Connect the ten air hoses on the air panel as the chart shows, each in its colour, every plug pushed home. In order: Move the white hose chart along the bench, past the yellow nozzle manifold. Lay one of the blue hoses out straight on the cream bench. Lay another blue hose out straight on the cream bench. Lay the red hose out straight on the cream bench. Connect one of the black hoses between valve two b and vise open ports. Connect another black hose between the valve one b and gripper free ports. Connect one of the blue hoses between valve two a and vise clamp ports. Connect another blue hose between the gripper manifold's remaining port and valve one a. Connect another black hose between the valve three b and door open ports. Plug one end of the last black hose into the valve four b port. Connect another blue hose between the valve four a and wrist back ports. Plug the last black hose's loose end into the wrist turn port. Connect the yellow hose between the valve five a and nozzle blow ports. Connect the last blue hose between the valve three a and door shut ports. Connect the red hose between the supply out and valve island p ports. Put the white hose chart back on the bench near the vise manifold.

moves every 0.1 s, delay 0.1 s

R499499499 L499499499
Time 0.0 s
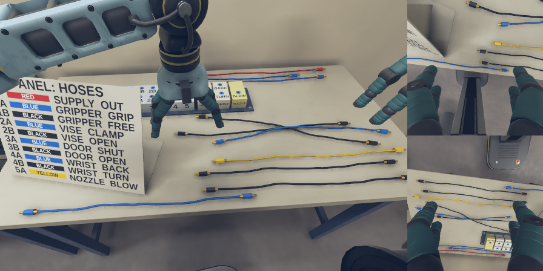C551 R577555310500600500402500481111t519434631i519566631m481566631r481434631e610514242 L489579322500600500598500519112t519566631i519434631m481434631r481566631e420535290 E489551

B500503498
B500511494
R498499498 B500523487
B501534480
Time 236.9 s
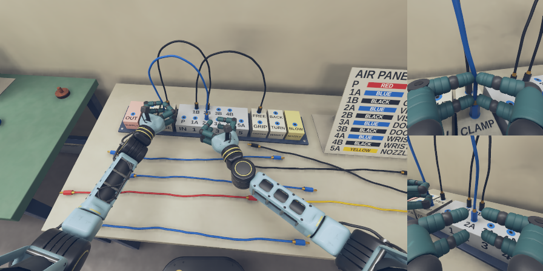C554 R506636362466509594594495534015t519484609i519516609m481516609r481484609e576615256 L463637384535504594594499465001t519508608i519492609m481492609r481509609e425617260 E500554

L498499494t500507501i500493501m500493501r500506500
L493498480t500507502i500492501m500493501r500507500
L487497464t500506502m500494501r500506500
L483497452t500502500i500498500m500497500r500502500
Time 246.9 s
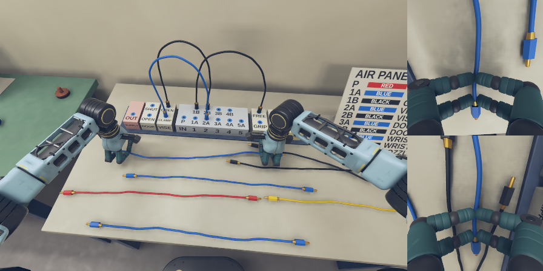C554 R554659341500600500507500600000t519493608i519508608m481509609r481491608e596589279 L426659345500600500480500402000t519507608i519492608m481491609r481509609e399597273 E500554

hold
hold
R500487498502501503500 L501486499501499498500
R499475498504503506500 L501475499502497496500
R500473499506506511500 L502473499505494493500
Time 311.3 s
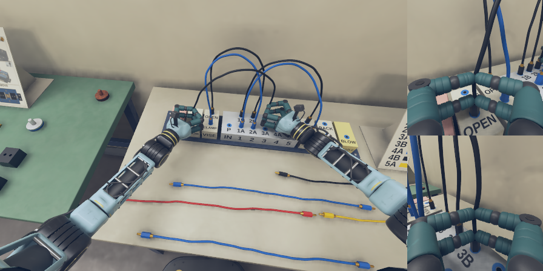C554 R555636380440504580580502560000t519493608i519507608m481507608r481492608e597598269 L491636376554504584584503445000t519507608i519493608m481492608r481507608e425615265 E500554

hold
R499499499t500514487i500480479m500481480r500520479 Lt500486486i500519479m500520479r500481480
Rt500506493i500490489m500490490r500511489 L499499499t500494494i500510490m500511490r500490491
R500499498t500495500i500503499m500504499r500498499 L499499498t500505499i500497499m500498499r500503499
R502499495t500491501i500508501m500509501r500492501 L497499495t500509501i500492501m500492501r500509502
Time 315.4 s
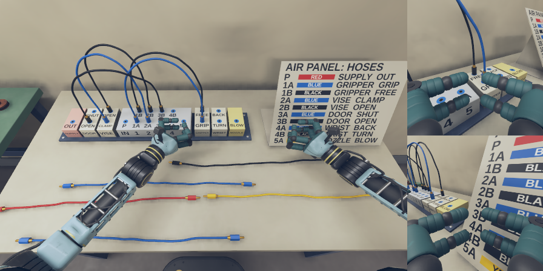C554 R572635356440504580580502560015t519484609i519516609m481515609r481484609e612591249 L481635360554503584584503445015t519516609i519484609m481484609r481515609e414616249 E500554

hold
hold
R503497494498503496500t500499500m500501500r500499500 L496497494498499504500m500499500r500501500
R507495490495505491500 L494495489496497508500
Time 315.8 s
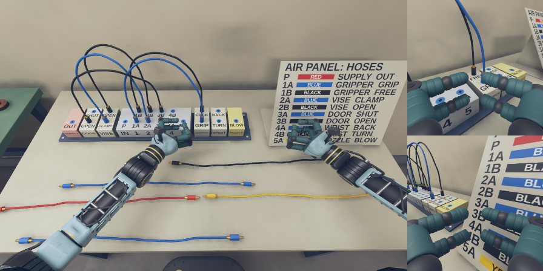C554 R572635356440504580580502560015t519484609i519516609m481515609r481484609e612590249 L481635360554504584584503446015t519516609i519484609m481484609r481515609e414616249 E500554

R507494488493508486500 L494495487495496513500
R505495490491509483500 L496496489494495516500
R503497492491509481500 L498498492493496517500
R503499494490508480500 L499499494493496518500
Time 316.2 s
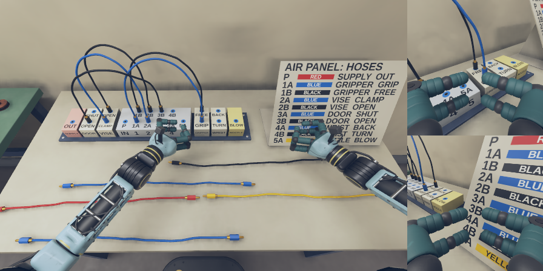C554 R575634354449519584585495553016t519483609i519516609m481516609r481484609e616585245 L479634357549516586585512449015t519516609i519484609m481484609r481516609e413617244 E500554

R504499494490507479500 L499501493492497518500
R506499494489507479500 L500501492493498518500
R506499493489506479500 L500501491493500518500
R507500492489505479500 L501501491492501518500
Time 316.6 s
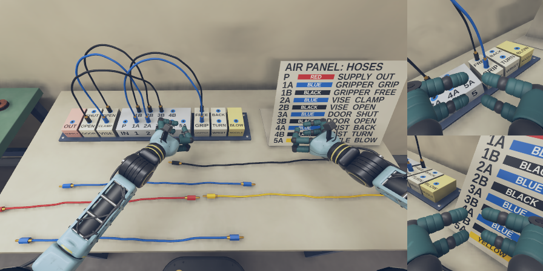C554 R577635352462539584586481547016t519483609i519516609m481516609r481484609e618580241 L479635355542532585583525450015t519516609i519484609m481484609r481516609e416618242 E500554

R508501492489503478500 L501502490492502518500
R509502492489502478500 L501502490492503517500
R510502492489501478500 L501503489492505517500e490494517
R511501492488499479500 L502503489491506516500
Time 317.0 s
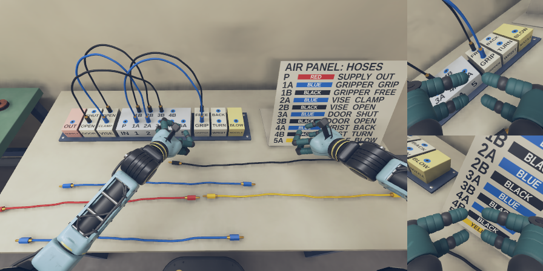C554 R580636350477556579581466547016t519483609i519516609m481516609r481484609e620576241 L480636352536547581575537445015t519516609i519484609m481484609r481516609e415617245 E500554

R512502492487498479500 L501504488490508516500
R513503492487496480500 L501504488490509516500
R515504491486495480500 L501505488490510515500
R516505491486493481500 L502506488489511515500
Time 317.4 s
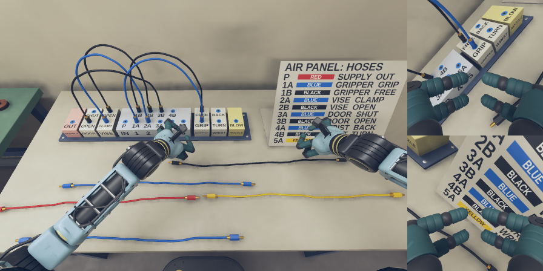C554 R584637347490571570571456555016t519483609i519516609m481516609r481484609e621571244 L480638348533561573563543435015t519516609i519484609m481484609r481516609e412615251 E500554

R518506491485491482500 L502506488489512514500
R519507491485490484500 L502507488488513513500
R522508491485488485500 L502507488487514513500
R524508491485487487500 L502508487486515512500
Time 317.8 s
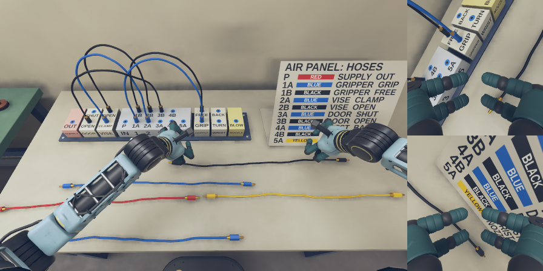C554 R591640344499582557556453569016t519483609i519516609m481516609r481484609e621570247 L481641344531574560547544423015t519516609i519484609m481483609r481516609e410613257 E500554

R527509491484485490500 L502509487485515512500
R528510491484484492500 L502510487485516511500t500501500
R528511491484484495500 L502510488484516511500
R527511491485483497500 L502511488484515511500
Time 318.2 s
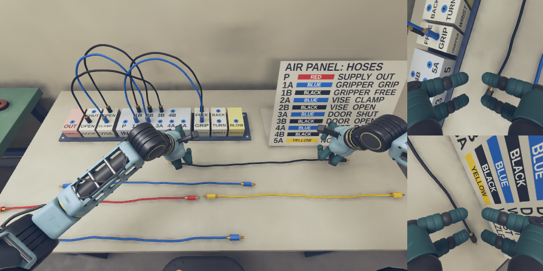C554 R600644341500591542538461584016t519483609i519516609m481516609r481484609e621570248 L482644340528586543527535410016t519516609i519484609m481483609r481516609e410610264 E500554

R525510492485483500500 L502510489484515512500
R522509493484483501500 L502509490484514512500
R518508495484484502500 L501508492484514513500
R515508496483485500500 L501507494484513514500
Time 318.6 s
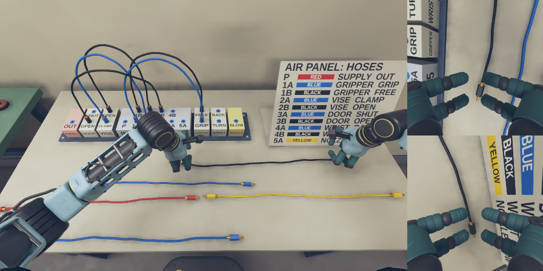C554 R608647338494597525521477595016t519483609i519516609m481516609r481484609e620572251 L482648336522595522507521403016t519517609i519484609m481483609r481516609e414608272 E500554

R511507497484486497500 L501507495485513515500
R507507498484487494500 L501507496487512516500
R503513498488490492500 L501513497490509513500
R500518498492493492500 L500518498494506510500
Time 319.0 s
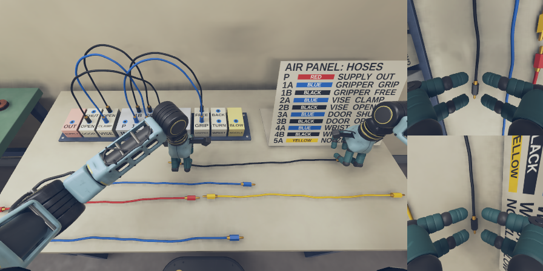C554 R612650337494600506505495600016t519483609i519516609m481516609r481484609e616577258 L483650334507600505491505401016t519517609i519484609m481483609r481516609e421605280 E500554

R499516499496496494500 L499516499497503506500
R499509499 L499510499
hold
hold
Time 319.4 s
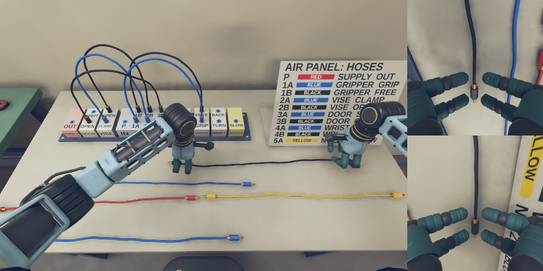C554 R612655337499600500500500600016t519483609i519516609m481516609r481484609e613581262 L482655334500600500487500401016t519517609i519484609m481483609r481516609e425604282 E500554

hold
R498508499500502499500 L500508500
R498517500500504499500 L500516501
R498523500500504499500 L500522501
R498523500500503499500 L500523500500501499500
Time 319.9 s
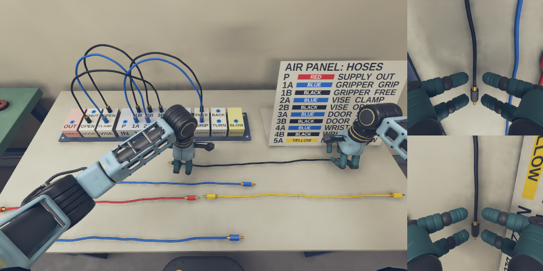C554 R612657337500600500502500600016t519483609i519516609m481516609r481484609e612582263 L483657334500600500487500401016t519517609i519484609m481483609r481516609e426604282 E500554

R499519499 L499519499
R499514499 L499515498
L499508499500500500500
R499503499 L499504499
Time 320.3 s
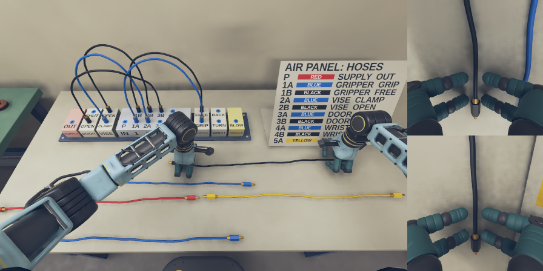C554 R611664337501600500504500600016t519483609i519516609m481516609r481484609e610585264 L483664334500600500486500401016t519517609i519484609m481483609r481516609e427605281 E500554

hold
Rt500500501
Ri500501501 Lt500500501i500500501m500500501
Rm500501501r500500501
Rt500504501i500496501m500496501r500504501 Lt500495501i500504501m500504501r500496501
Lt500495500i500505500m500505500
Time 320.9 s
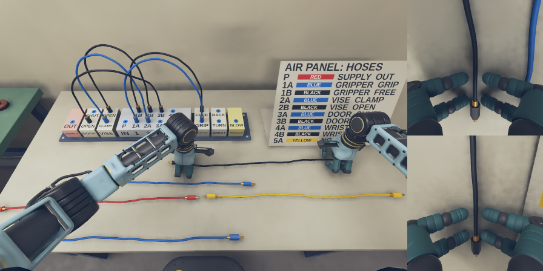C554 R612665337501600500504500600015t519484609i519516609m481516609r481484609e609585265 L483665335500600500486500401016t519516609i519484609m481484609r481516609e428605282 E500554

Rt500505500i500495500m500495500r500505500 Lt500495500i500505500r500495500
Rt500505500i500495500m500495500r500505500 Lt500495500i500505500m500505500r500495500
Rt500505500i500495500m500495500r500505500 Lt500495500i500505500m500504500r500496500
Rt500504501i500496501m500500501r500499501 Lt500496501i500504501m500500501r500501501
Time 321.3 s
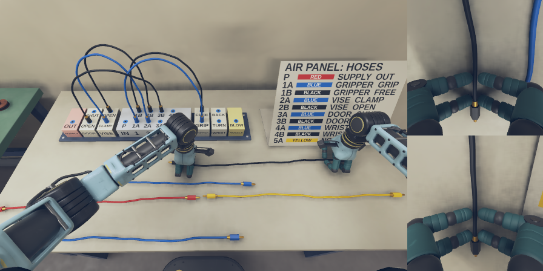C554 R612665337501600500505500600004t519490608i519511608m481511609r481489609e609585265 L483665335500600500486500401004t519510609i519490609m481489608r481511608e428605282 E500554

Rt500505500i500495500m500501500r500499500 Lt500495500i500505500m500499500
Rt500501499i500498498m500497498r500503498 Lt500497498i500504497m500504497r500496497
Rt500504496i500493495m500492495r500508495 Lt500495495i500509493m500509494r500490494
Rt500506494i500489492m500488492r500512492 Lt500493493i500512490m500512491r500487491
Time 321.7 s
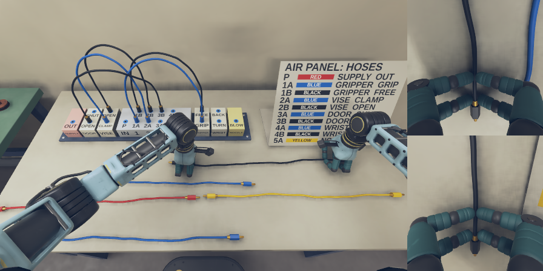C554 R612665338501600500505500600001t519492610i519509610m481511609r481489609e610585265 L483665335501600500486500401001t519508610i519491610m481489609r481511609e428605282 E500554

Rt500507495i500489492m500488492r500512492 Lm500511492r500489492
Lt500493495m500511493
Li500511493
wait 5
R499498499 L499498499
R499494499 L499493499
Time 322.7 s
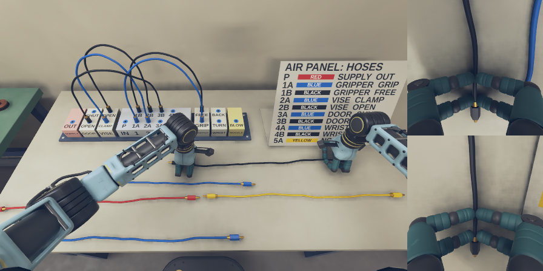C554 R612665337501600500505500600000t519492608i519508608m481509609r481491608e609585265 L483665335500600500486500401000t519507609i519492608m481491608r481509608e428605282 E500554

R499484499 L500483499
R498470499t500505497i500492495m500492495r500508495 L500470499t500495497i500508495m500508495r500492495
R498459499t500503498i500495497m500495497r500505497 L500461499t500497498i500505497m500505497r500495497
R498454498m500494496r500506496 L500456499t500496497r500494496e495490511
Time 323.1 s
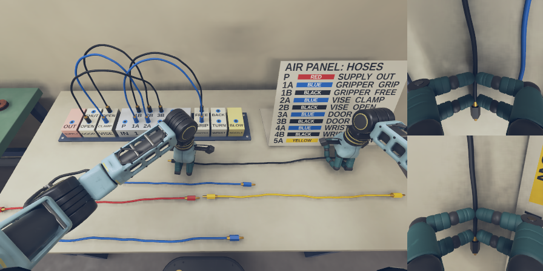C554 R611660337501600500504500600000t519492609i519509609m481509609r481491609e611584263 L483659334500600500486500401000t519508609i519492609m481491609r481509609e427605281 E500554

R498461498t500504497i500493496m500493495r500507495 L500462499i500507495m500507495r500493495
R499475499t500505497i500492495m500492494r500508494 L500475499t500495496i500508494m500508494r500492494
R499488499t500506496i500491494m500491493r500509493 Lt500494496i500509494m500509494r500491494
Rt500505496i500492494m500492494r500508494 Lt500495496i500508494m500508494
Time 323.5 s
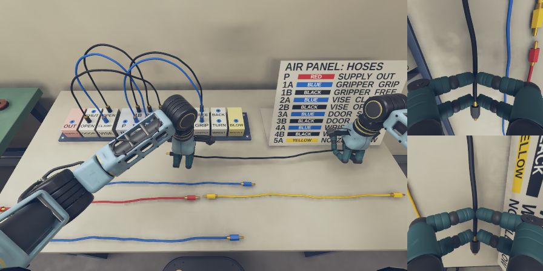C554 R611648337501600500505500600000t519492609i519508609m481509609r481491609e614579261 L483648334500600500487500401000t519508609i519492609m481491609r481510609e425602284 E500554

Rt500503498i500495497m500494497r500505497 Lt500497498i500505497m500505497r500495497
hold
R499497497 L499499499
R498492485m500494496r500506496e508489490 L500494499501499499500
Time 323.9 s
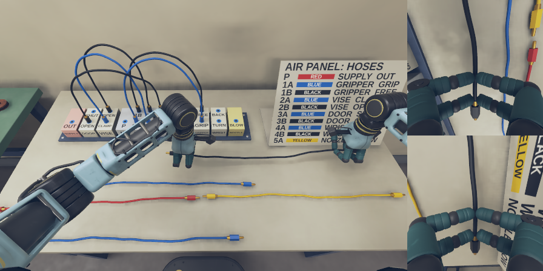C554 R611648337501600500505500600000t519492609i519509609m481510610r481490609e614579261 L483647334500600500487500401000t519508609i519492609m481491609r481510609e425602285 E500554

R497486473500501500500 L500489499502497497500
R497487473500502500500 L500489499506493493500
R497490480500504501500t500504497i500494496m500493495r500507495 L498492498509489489500
R496495489499504501500t500505497i500493495m500492494r500508494 L497496499511487486500
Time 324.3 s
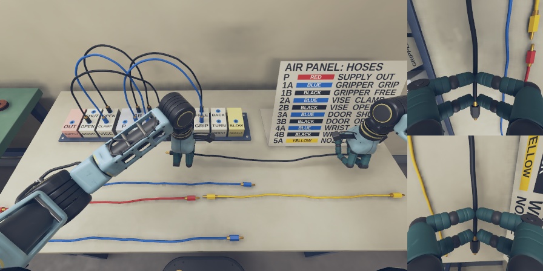C554 R610645330501600500506500600000t519492609i519509609m481510610r481490609e618574256 L484645334504600503491504400000t519508609i519491609m481491609r481510609e424602284 E500554

R495497494499505501500t500504497i500494496m500493495r500507495 L495498500511486484500t500496497i500506496m500506496r500494496
R494497496499505500500t500503498i500495497m500494496r500506496 L495498501512487482500i500505496m500505496
R493497496500505500500 L495497501512487481500i500506496m500506496
R492497496500504500500 L494496501512488481500
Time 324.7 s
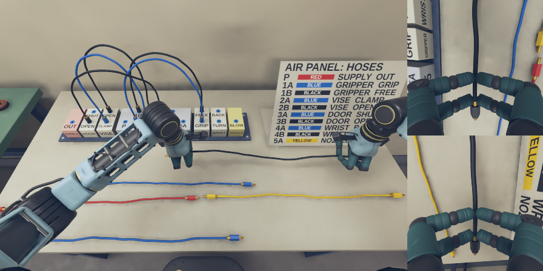C554 R609644329500600500511500599000t519492609i519509609m481509609r481490609e619573254 L483644335520596517508516402000t519508609i519491609m481491609r481510609e417606276 E500554

R490497496500504500500 L493496501511489481500t500495497i500507495m500507495r500493495
R489497497500504500500 L491496503511489480500t500496497i500506496m500506496r500494496
R488497497500505500500 L490497504511490480500i500507495m500507495r500493495
R487497497500505500500 L489496505511490479500t500495496i500508494m500508494r500492494
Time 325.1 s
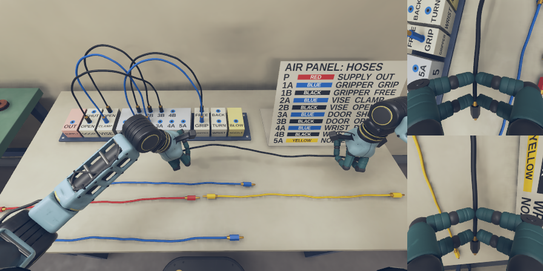C554 R606643328501600500516500599000t519492609i519509609m481509609r481490609e619572254 L482643336537587532525524406000t519508609i519492609m481491609r481510609e409609266 E500554

R485497497500505500500 L489496505512491479500t500494495i500509493m500509493r500491493
R483497497500504500500 L489495506512491479500i500510493m500510493r500490493
R480497497500504500500 L488495506512492479500t500493495i500511492m500511492r500489492
R477497497500505500500 L487494508512492479500
